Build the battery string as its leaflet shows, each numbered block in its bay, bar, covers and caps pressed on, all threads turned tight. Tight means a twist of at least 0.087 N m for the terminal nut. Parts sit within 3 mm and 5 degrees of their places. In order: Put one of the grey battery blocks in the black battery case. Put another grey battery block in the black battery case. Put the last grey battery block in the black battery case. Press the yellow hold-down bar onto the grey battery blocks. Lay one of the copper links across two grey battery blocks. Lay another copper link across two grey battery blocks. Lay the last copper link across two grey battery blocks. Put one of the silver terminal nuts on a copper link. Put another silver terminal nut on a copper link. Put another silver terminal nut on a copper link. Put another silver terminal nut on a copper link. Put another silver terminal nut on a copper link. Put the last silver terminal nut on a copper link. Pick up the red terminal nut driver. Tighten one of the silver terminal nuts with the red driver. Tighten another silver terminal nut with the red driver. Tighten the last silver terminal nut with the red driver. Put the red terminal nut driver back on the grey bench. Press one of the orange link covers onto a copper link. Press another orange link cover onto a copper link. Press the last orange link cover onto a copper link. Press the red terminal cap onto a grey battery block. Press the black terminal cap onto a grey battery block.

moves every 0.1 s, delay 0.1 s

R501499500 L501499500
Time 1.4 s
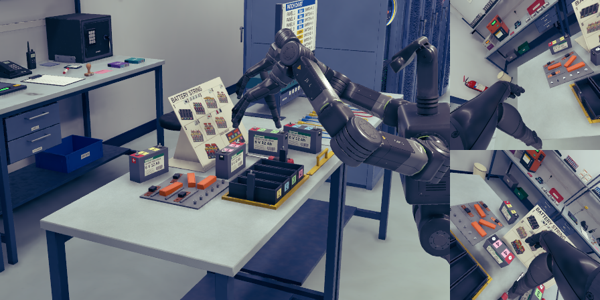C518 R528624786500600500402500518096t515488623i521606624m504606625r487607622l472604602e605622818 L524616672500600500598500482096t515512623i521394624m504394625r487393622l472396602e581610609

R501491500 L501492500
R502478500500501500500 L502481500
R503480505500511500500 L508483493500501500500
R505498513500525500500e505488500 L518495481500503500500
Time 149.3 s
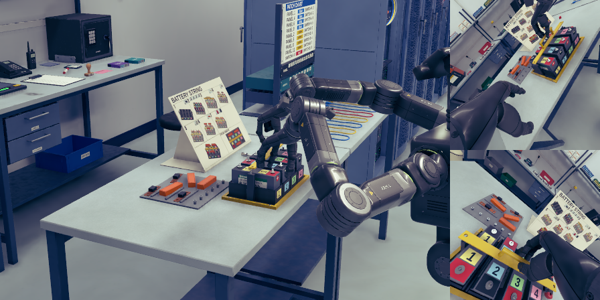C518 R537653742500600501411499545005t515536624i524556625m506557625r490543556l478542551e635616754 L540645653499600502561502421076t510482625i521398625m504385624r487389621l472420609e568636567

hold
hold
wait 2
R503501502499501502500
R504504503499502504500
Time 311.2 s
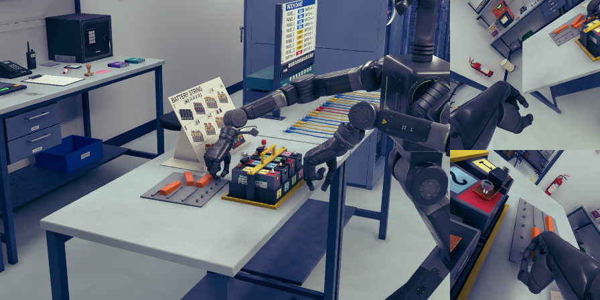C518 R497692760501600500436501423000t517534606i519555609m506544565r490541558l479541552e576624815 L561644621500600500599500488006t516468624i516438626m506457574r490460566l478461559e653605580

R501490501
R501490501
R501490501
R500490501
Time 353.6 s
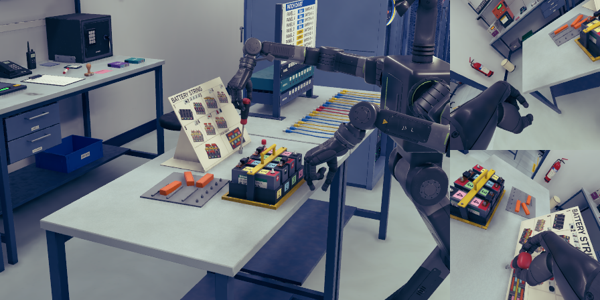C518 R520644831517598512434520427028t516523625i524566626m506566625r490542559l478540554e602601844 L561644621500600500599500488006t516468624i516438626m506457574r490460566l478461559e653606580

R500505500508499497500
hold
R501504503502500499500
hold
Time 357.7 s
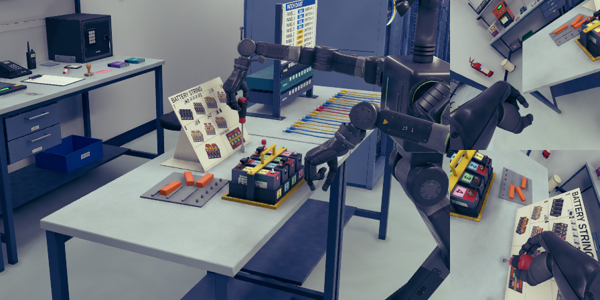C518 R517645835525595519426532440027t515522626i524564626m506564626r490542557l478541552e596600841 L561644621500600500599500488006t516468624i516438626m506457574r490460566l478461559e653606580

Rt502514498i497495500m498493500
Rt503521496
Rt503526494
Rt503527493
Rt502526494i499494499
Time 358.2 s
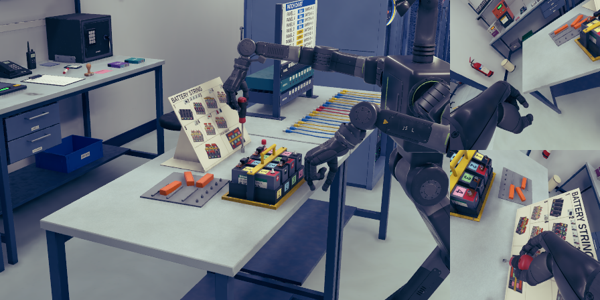C518 R517645835525595519426531441027t516522626i522564627m504563627r490542557l478541552e596600841 L561644621500600500599500488006t516468624i516438626m506457574r490460566l478461559e653606580

Ri499493499
hold
hold
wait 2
R502497504
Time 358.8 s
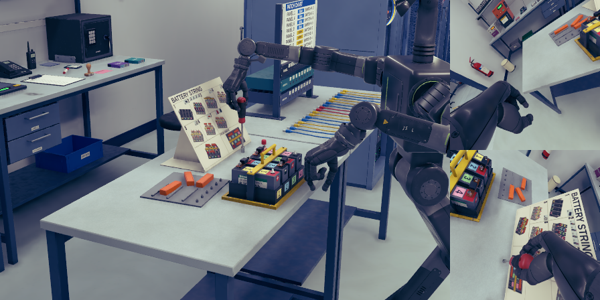C518 R517645835524595519426531440027t515524626i522566627m504564628r490542557l478541552e596600841 L561644621500600500599500488006t516468624i516438626m506457574r490460566l478461559e653606580

R502484500
R502474484501499500500e500488499
R502470465500497501500e497488498
R504471449500495501500e494489496
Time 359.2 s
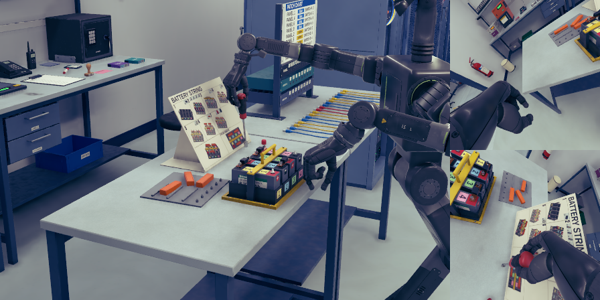C518 R517638831525595520427532440026t516527625i522569628m503566629r490542557l478541552e597598841 L561643622500600500599500488006t516468624i516438626m506457574r490460566l478461559e653606580

R505476442499495500500e493493494
R504477439499494500500e490491491
R504478440499494500500
R504478440498494500500
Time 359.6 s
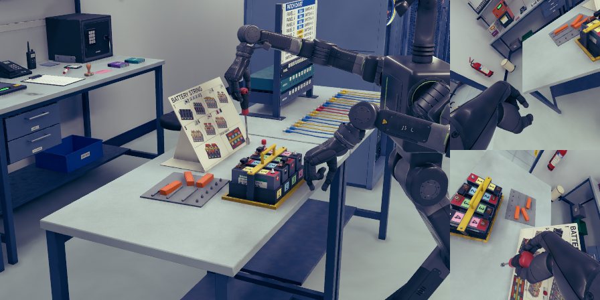C518 R519628807523595521432531434026t516527625i522569628m503566629r490542557l478541552e594594839 L561644621500600500599500488006t516468624i516438626m506457574r490460566l478461559e653606580

R504479441498495500500
R504479441498495501500
R505478439498494501500
R505479441498495500500e480485475
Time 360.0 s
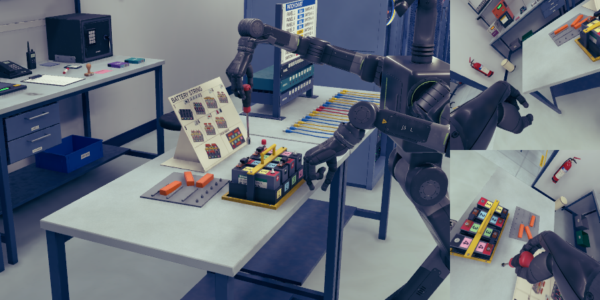C518 R520619782520596521437529428026t516527625i522569628m503566629r490542557l478541552e586591831 L561644621500600500599500488006t516468624i516438626m506457574r490460566l478461559e653606580

R505478440498495500500
R504478442499495500500
R504479442499494500500
R504479443498494501500
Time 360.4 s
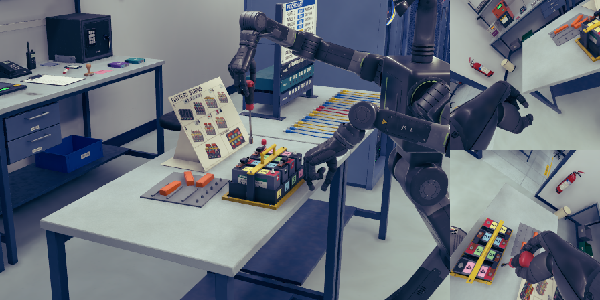C518 R521610756519596521443528423026t516527625i522569628m503566629r490542557l478541552e577585819 L561644621500600500599500488006t516468624i516438626m506457574r490460566l478461559e653606580

R504480446498495501500
R504485459498497500500e490486471
R504489472499498500500e494490479
R502493487e498495490
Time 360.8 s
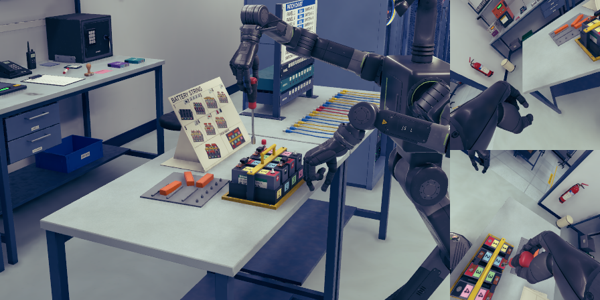C518 R522603735517597520448526419026t516527625i522569628m503566629r490542557l478541552e570579804 L561644620500600500599500488006t516468624i516438626m506457574r490460566l478461559e653606580

hold
hold
R501500502499499500500
hold
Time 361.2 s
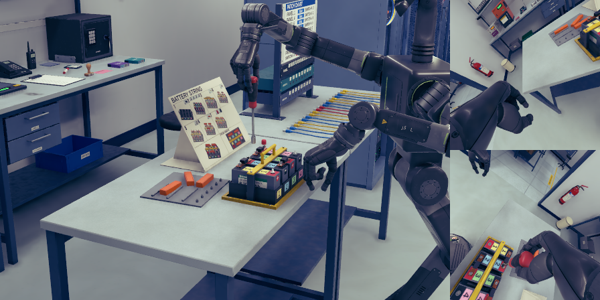C518 R522602733516597520448525418026t516527625i522569628m503566629r490542557l478541552e569578802 L561644621500600500599500488006t516468624i516438626m506457574r490460566l478461559e653606580

R501499501500500500500
hold
B501505495
B504513487
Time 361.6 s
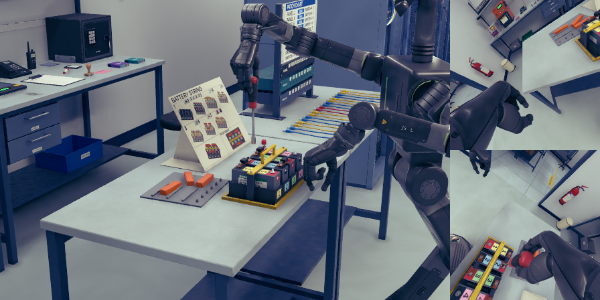C518 R522603733517597519449525418026t516527625i522569628m503566629r490542557l478541552e569578802 L561644621500600500599500488006t516468624i516438626m506457574r490460566l478461559e653606580

B507524476
B510533467
B513541459
B515547453
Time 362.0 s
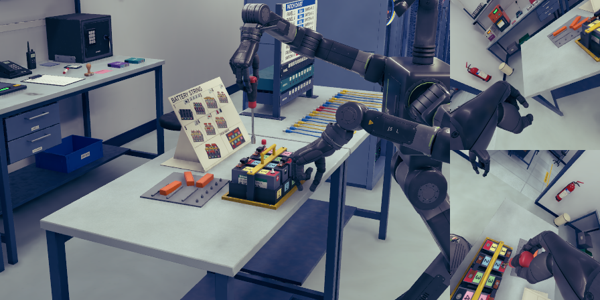C518 R522602733518597518442525422026t516527625i522569628m503566629r490542557l478541552e572578797 L551643618500600500598500480006t516468624i516438626m506457574r490460566l478461559e642606571

B517553447
B518556443
B519556442
B519557441
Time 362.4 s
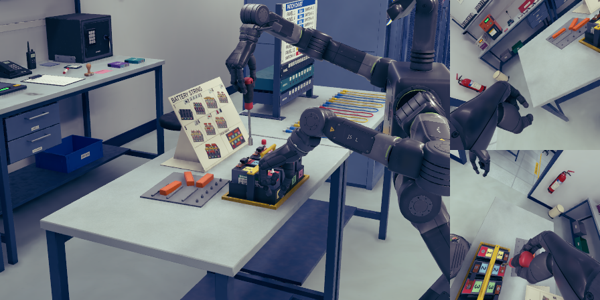C518 R518602729520597515431525432026t516527625i522569628m503566629r490542557l478541552e579578786 L529644610500600500594500465006t516468624i516438626m506457574r490460566l478461559e614606552

B519557443
B518554446
B516548452
B513542457
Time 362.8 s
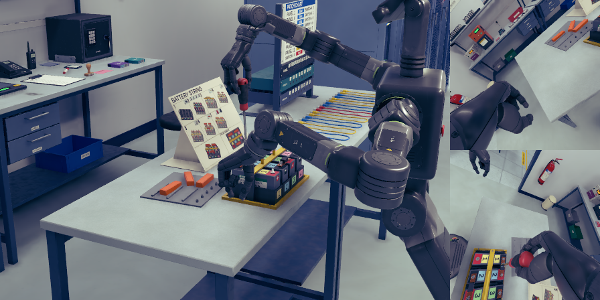C518 R514603726523597512421525445026t516527625i522569628m503566629r490542557l478541552e584578773 L505644608500600500587500450006t516468624i516438626m506457574r490460566l478461559e579606536

B510534465
B508525474
B505516483
B502507493
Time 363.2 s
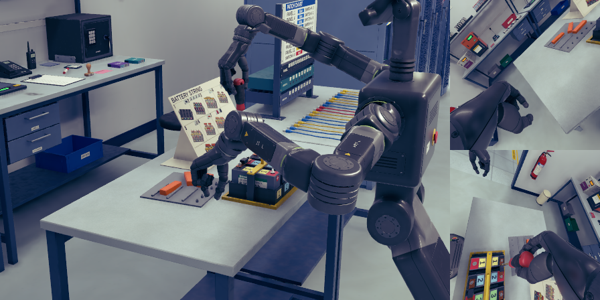C518 R512603726524597509416525453026t516527625i522569628m503566629r490542557l478541552e586579765 L492644609501600500581500442006t516468624i516438626m506457574r490460566l478461559e555606530

hold
hold
hold
hold
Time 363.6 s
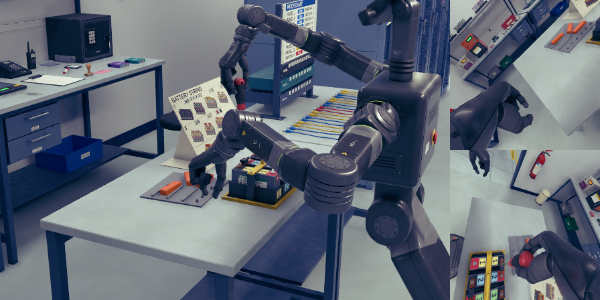C518 R512603727524597509415525453026t516527625i522569628m503566629r490542557l478541552e586578764 L491644610500600500581500441006t516468624i516438626m506457574r490460566l478461559e552606529

hold
hold
hold
hold
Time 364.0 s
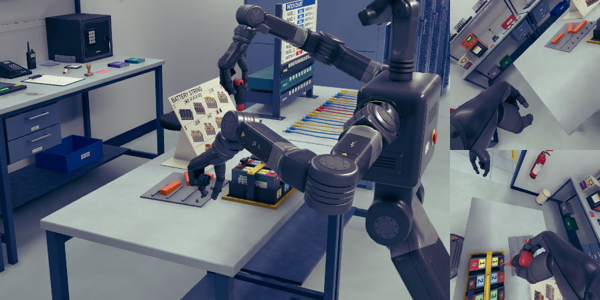C518 R511603726524597509415525453026t516527625i522569628m503566629r490542557l478541552e586578763 L491644609500600500581500441006t516468624i516438626m506457574r490460566l478461559e552606529

hold
hold
R502500502500506500500
R503504504500514501500
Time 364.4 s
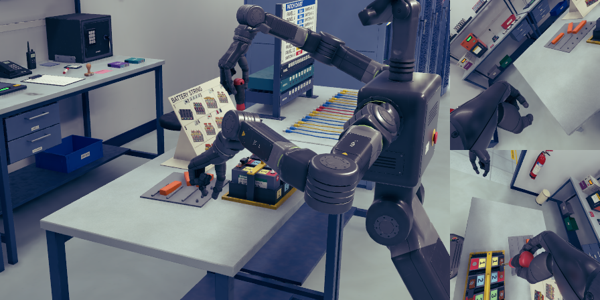C518 R512603726524597509415525454026t516527625i522569628m503566629r490542557l478541552e586578763 L491644609500600500581500441006t516468624i516438626m506457574r490460566l478461559e552606529

R506516508499522501500
R507527509499526501500
R506525507499520501500
R503514503500510501500
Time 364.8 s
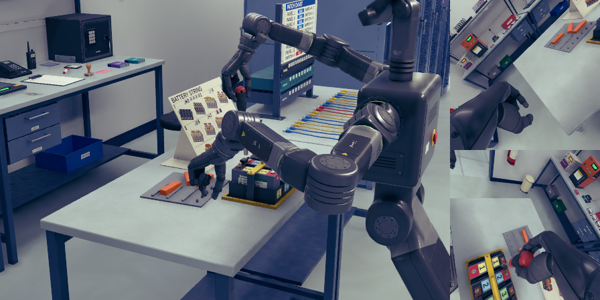C518 R513611729524597501405524482026t516527625i522569628m503566629r490542557l478541552e590581768 L491644609500600500581500441006t516468624i516438626m506457574r490460566l478461559e552606529

R501506501
R501501500500501500500
hold
hold
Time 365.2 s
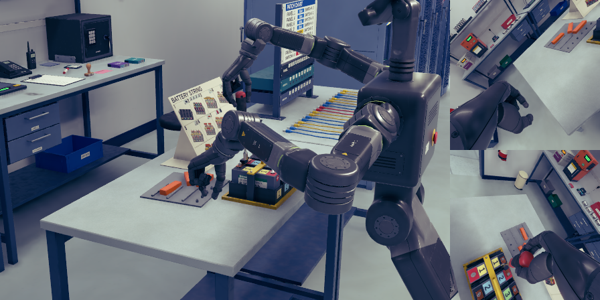C518 R514614729524597499404523488026t516527625i522569628m503566629r490542557l478541552e592583769 L491644609500600500581500441006t516468624i516438626m506457574r490460566l478461559e552606529

hold
hold
R502499501
R503498501
hold
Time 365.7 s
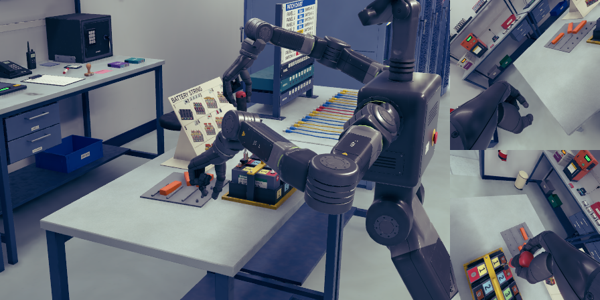C518 R514614729524597499404523488026t516527625i522569628m503566629r490542557l478541552e592583769 L491644609500600500581500441006t516468624i516438626m506457574r490460566l478461559e552606529

hold
hold
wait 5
R501498497499498506500
R501497493497496510500
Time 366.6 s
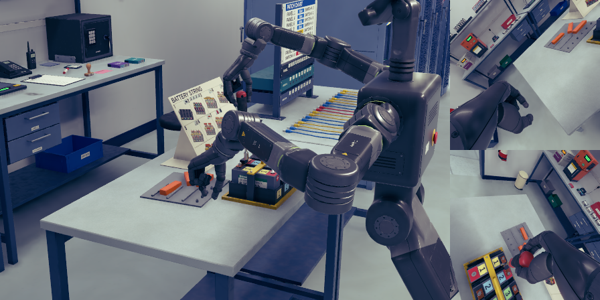C518 R514613729524597499404523488026t516527625i522569628m503566629r490542557l478541552e592582770 L491644609500600500581500441006t516468624i516438626m506457574r490460566l478461559e552606529

R501498495497496508500
R501500498
hold
R501500500
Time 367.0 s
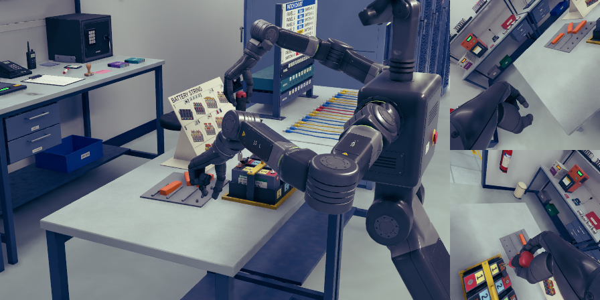C518 R513613727514599497402513483026t516527625i522569628m503566629r490542557l478541552e595585772 L491644609500600500581500441006t516468624i516438626m506457574r490460566l478461559e552606529

hold
hold
hold
hold
